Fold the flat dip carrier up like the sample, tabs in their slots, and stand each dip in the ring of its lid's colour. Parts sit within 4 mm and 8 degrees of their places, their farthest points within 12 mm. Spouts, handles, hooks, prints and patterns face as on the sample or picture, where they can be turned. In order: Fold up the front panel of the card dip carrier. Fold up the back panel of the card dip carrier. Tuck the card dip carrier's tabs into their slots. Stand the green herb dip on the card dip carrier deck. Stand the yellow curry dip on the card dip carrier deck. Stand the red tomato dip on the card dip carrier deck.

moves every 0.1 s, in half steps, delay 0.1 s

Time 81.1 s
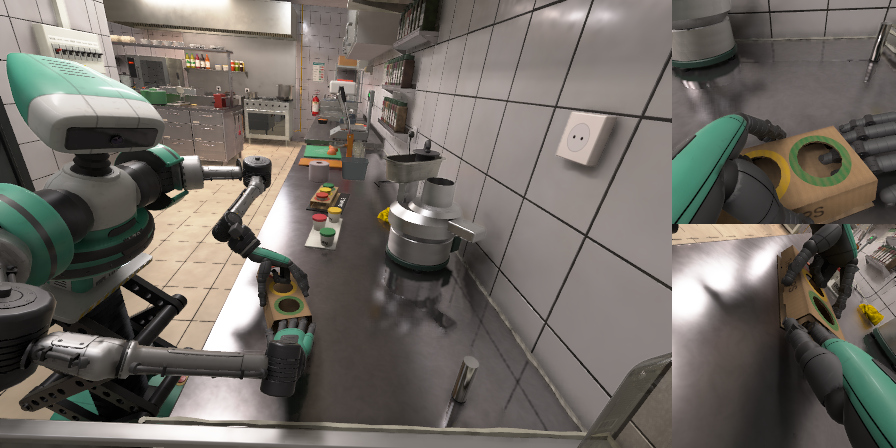C525 R484642364505598519493481598031t556604574i527644596m504655600r482645597l460623585e413571311 L477624402526582449407507464090t515503625i523398625m506397626r490459560l479460554e439577501

hold
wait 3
L504504499500500500500
Ri499484515
hold
hold
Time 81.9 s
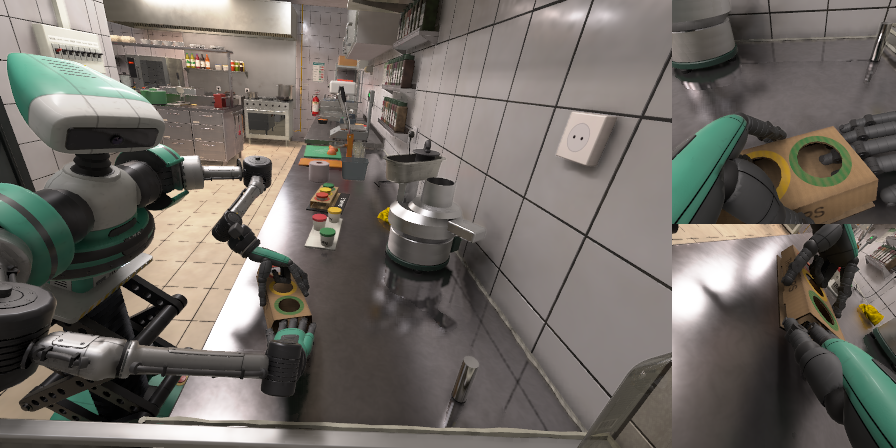C525 R484642364505598519493481598031t556604574i527644597m505654601r482645597l460623585e413571311 L477623402526582450407508464090t515503625i523398626m506398626r490459561l479460555e439577501

L504502499
hold
Ri499483515m501470523
hold
Lt500498500
Lt500499500i500501500m500501500
Lt500501500i500499500m500499500
hold
